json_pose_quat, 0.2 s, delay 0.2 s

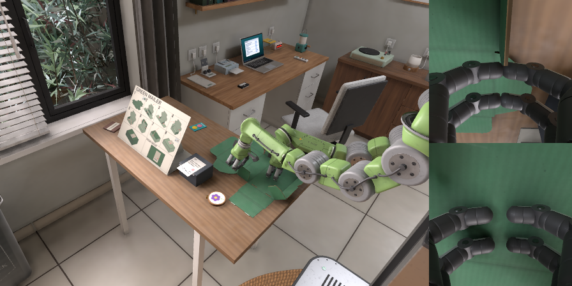R 523 -22 -3, 1 0 -100, -20 98 0, 12, tips 18 -14 127, 18 14 127, -18 14 128, -18 -14 128. L 670 108 51, 19 -1 -98, 2 100 0, 0, tips 19 8 130, 18 -4 130, -18 -6 130, -18 7 130. Base. Camera 107 974 953, 50 -62 -60, -74 -67 7
{"right": {"position": [0.523, -0.022, -0.003], "rotation": [0.005, -0.100, 0.995, 0.002], "gripper": 0.012, "thumb": [0.018, -0.014, 0.127], "index": [0.018, 0.014, 0.127], "middle": [-0.018, 0.014, 0.128], "ring": [-0.018, -0.014, 0.128]}, "left": {"position": [0.670, 0.108, 0.051], "rotation": [0.097, 0.010, 0.995, -0.003], "gripper": 0.000, "thumb": [0.019, 0.008, 0.130], "index": [0.018, -0.004, 0.130], "middle": [-0.018, -0.006, 0.130], "ring": [-0.018, 0.007, 0.130]}, "base": [0.000, 0.000, 0.000]}

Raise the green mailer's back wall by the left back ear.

{"right": {"position": [0.519, -0.024, -0.015], "rotation": [-0.001, -0.100, 0.995, 0.001], "gripper": 0.018, "thumb": [0.018, -0.017, 0.130], "index": [0.018, 0.017, 0.130], "middle": [-0.018, 0.017, 0.131], "ring": [-0.018, -0.017, 0.130]}, "left": {"position": [0.633, 0.107, 0.074], "rotation": [0.094, 0.010, 0.996, -0.003], "thumb": [0.019, -0.008, 0.119], "index": [0.018, 0.019, 0.111], "middle": [-0.018, 0.019, 0.112], "ring": [-0.018, -0.017, 0.111]}}
